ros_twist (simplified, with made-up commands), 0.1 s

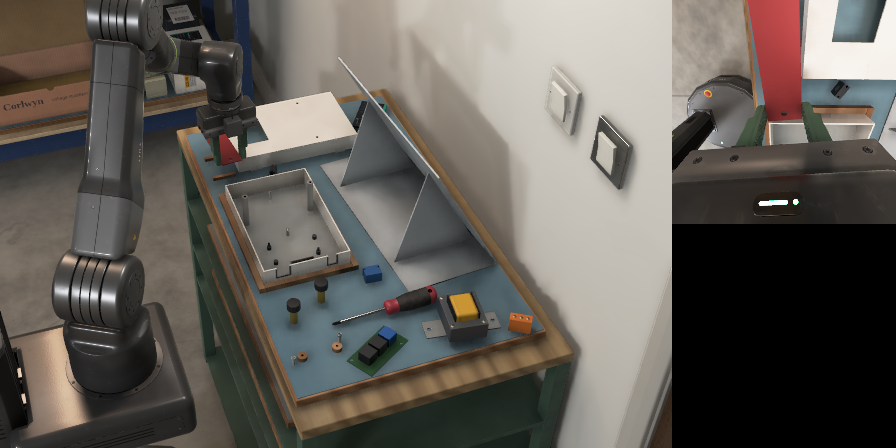R 384 419 105, 0 0 -100, 99 10 0, 44. Base. Camera 19 -1194 1370, 26 70 -66, 94 -34 1

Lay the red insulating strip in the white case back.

twist: {linear: {x: 0.067, y: -0.203, z: 0.057}, angular: {x: 0.01, y: 0.00, z: -0.07}}
gripper: {position: 0.041}
cmd_vel: {linear: {x: 0.000, y: 0.000}, angular: {z: 0.00}}
